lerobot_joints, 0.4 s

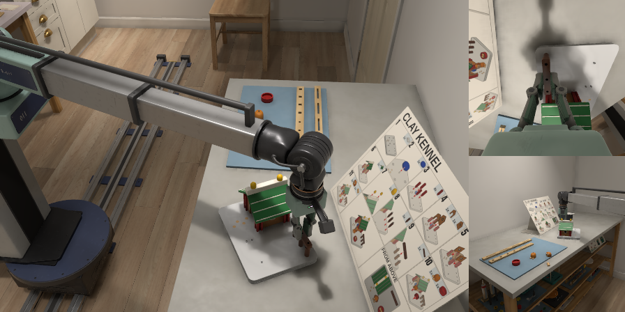R joints 23 91 280 280 0 -91 40, 988 -399 69, 0 0 -100, -89 -46 0, 12. Torso joints 615. Camera 936 -1012 826, -12 74 -66, 99 12 -4
{"j1.pos": 23.1, "j2.pos": 90.7, "j3.pos": 279.9, "j4.pos": 279.7, "j5.pos": 0.0, "j6.pos": -90.6, "j7.pos": 39.7, "grip.pos": 13, "t1.pos": 614.7}

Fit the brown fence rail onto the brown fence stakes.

{"j1.pos": 23.1, "j2.pos": 90.4, "j3.pos": 279.8, "j4.pos": 279.6, "j5.pos": 0.0, "j6.pos": -90.3, "j7.pos": 39.7, "grip.pos": 9, "t1.pos": 614.7}
